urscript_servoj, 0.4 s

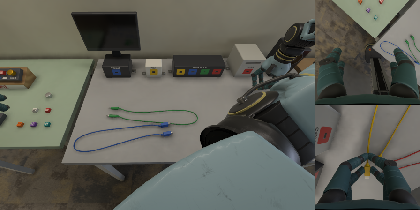R joints 23 130 -81 92 139 -49 133, 146 -673 67, 0 0 -100, -99 10 0, 0, tips 19 -3 131, 19 6 132, -19 11 131, -19 -12 131. L joints 120 39 -102 90 -67 97 -40, 489 173 263, 0 0 -100, 0 -100 0, 112, tips 19 66 131, 19 -66 131, -19 -66 131, -19 66 131. Torso joints 687. Base. Head -40 55. Camera 107 -48 526, 44 -37 -82, -64 -77 0
servoj([0.3966, 2.2723, -1.4057, 1.6078, 2.4214, -0.8555, 2.3132]) # right
rq_move(255) # right
set_thumb([0.019, -0.003, 0.131]) # right
set_index([0.019, 0.006, 0.132]) # right
set_middle([-0.019, 0.011, 0.131]) # right
set_ring([-0.019, -0.012, 0.131]) # right
servoj([2.0921, 0.6780, -1.7856, 1.5632, -1.1694, 1.6948, -0.7043]) # left
rq_move(0) # left
set_thumb([0.019, 0.066, 0.131]) # left
set_index([0.019, -0.066, 0.131]) # left
set_middle([-0.019, -0.066, 0.131]) # left
set_ring([-0.019, 0.066, 0.131]) # left
set_torso([0.687])
set_base([0.000, 0.000, 0.0000])
set_head([-0.6975, 0.9615])

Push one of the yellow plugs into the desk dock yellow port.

servoj([0.4867, 2.3166, -1.2958, 1.7525, 2.2509, -0.9298, 1.8798]) # right
rq_move(254) # right
set_thumb([0.019, 0.033, 0.098]) # right
set_index([0.019, -0.043, 0.076]) # right
set_middle([-0.019, -0.037, 0.081]) # right
set_ring([-0.019, 0.037, 0.082]) # right
set_base([0.000, 0.000, 0.0002])
